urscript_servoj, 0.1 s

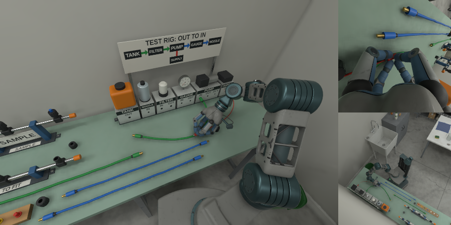R joints 65 -51 30 105 -61 55 -33, 434 -20 32, -25 58 -78, 43 79 44, 12, tips 0 -20 156, 11 0 153, 0 11 152, -16 0 155. Torso joints 504. Base. Head -4 47. Camera 19 158 635, 68 -5 -73, -7 -100 0
servoj([1.1300, -0.8963, 0.5205, 1.8310, -1.0624, 0.9585, -0.5820])
rq_move(236)
set_thumb([0.000, -0.020, 0.156])
set_index([0.011, 0.000, 0.153])
set_middle([0.000, 0.011, 0.152])
set_ring([-0.016, 0.000, 0.155])
set_torso([0.504])
set_base([0.000, 0.000, 0.0000])
set_head([-0.0664, 0.8217])

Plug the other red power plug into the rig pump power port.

servoj([1.1282, -0.9002, 0.5214, 1.8333, -1.0572, 0.9536, -0.5831])
rq_move(222)
set_thumb([0.000, -0.021, 0.157])
set_index([0.021, 0.000, 0.157])
set_middle([0.000, 0.021, 0.157])
set_ring([-0.020, 0.000, 0.157])
set_head([-0.0675, 0.8209])
